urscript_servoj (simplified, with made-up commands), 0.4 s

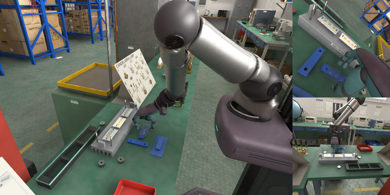R joints -34 62 -45 132 -33 -53 52, 438 -26 854, 2 0 -100, 100 5 2, 47, tips 15 16 124, 24 78 126, 6 78 125, -10 40 66, -22 39 60. Torso joints 751. Base. Camera 258 587 1376, 24 -84 -49, -95 -30 4
servoj([-0.5966, 1.0835, -0.7892, 2.3044, -0.5769, -0.9326, 0.8993])
rq_move(130)
set_thumb([0.015, 0.016, 0.124])
set_index([0.024, 0.078, 0.126])
set_middle([0.006, 0.078, 0.125])
set_ring([-0.010, 0.040, 0.066])
set_little([-0.022, 0.039, 0.060])
set_torso([0.751])
set_base([0.000, 0.000, 0.0000])

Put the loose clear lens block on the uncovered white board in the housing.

servoj([-0.5802, 1.1272, -0.7677, 2.2873, -0.5518, -0.9632, 0.8785])
rq_move(129)
set_thumb([0.015, 0.016, 0.125])
set_middle([0.007, 0.079, 0.125])
set_ring([-0.010, 0.040, 0.065])
set_little([-0.021, 0.039, 0.060])
set_base([0.000, 0.000, -0.0002])
